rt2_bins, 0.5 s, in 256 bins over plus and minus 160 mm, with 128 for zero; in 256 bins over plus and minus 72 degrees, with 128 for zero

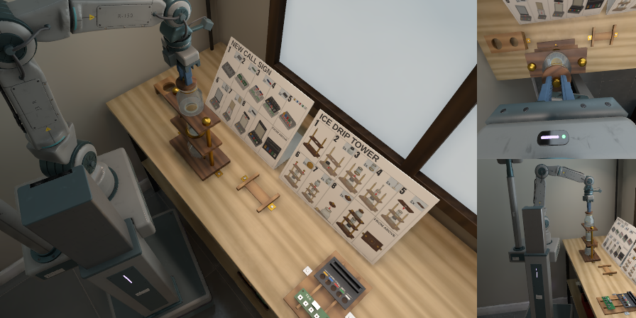R 138 -373 388, 0 -1 -100, -97 -23 0, 17. Base. Camera -584 -202 1095, 49 -23 -84, -43 -90 -1

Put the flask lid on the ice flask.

0 128 127 121 128 128 128 230 128 128 128
